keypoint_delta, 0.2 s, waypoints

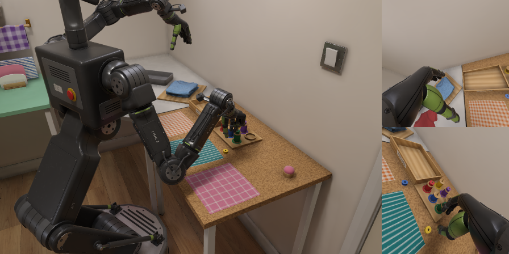R 149 639 1004, 1 100 1, 59 -1 81, 34, tips 15 22 124, 24 71 125, 6 72 125, -10 40 66, -21 39 59. L -49 365 1304, 0 100 0, -62 0 -78, 96, tips 15 12 123, 21 -106 124, 4 -106 125, -13 -107 122, -28 -104 102. Base. Camera 731, -1 52 85, 100 1 0

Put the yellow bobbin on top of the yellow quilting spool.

R493515491504501497491500506t500500500i500500500m500501500r500500500l500500500 L500500500500500500500500500 B500500500
